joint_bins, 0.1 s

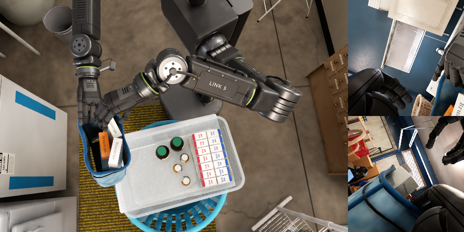R joints 136 3 -121 82 -118 -4 -128, 530 202 1429, 54 49 -69, 1 81 58, 12, tips 15 22 106, 19 44 103, 4 49 102, -12 57 101, -29 100 76. L joints -1 127 43 109 90 -59 24, 470 275 1545, 56 32 -77, -82 34 -46, 31, tips 13 -17 104, 18 -61 105, 3 -61 105, -11 -62 103, -24 -63 92. Torso joints 865. Camera 400 470 2136, -11 -21 -97, -86 50 -1

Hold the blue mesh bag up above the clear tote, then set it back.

126 119 123 118 131 116 142 1 128 128 128 128 128 128 128 128 128 128 128 128 128 128 128 138 120 127 132 131 120 122 97 128 128 128 128 128 128 128 128 128 128 128 128 128 128 128 128
